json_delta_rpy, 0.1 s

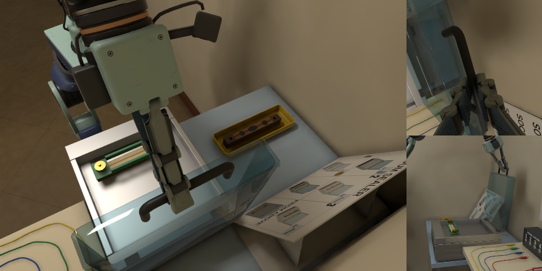R 689 -171 483, 51 -7 -86, 85 -13 52, 11. Base. Camera 820 -252 805, -43 39 -81, 63 77 4

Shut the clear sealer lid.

{"arm": {"position": {"x": -23.9, "y": 3.7, "z": 1.7}, "rotation": {"roll": 0.5, "pitch": 4.1, "yaw": 0.0}, "grip": 0.06}}
